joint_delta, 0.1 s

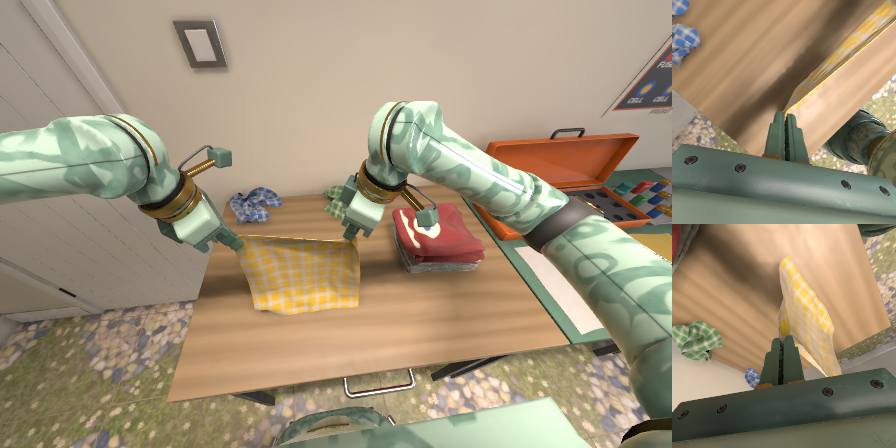R joints 73 31 -57 121 120 -127 -115, 424 -77 1018, 14 25 -96, -87 49 0, 2. L joints 110 50 -98 125 116 -83 -140, 428 139 1022, 15 -25 -95, -86 -51 0, 2. Torso joints 315. Base. Head -8 48. Camera 153 -11 1349, 66 -9 -74, -14 -99 0

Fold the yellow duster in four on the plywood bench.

R459487529461448506444498 L467493506456472521463503 B500500500
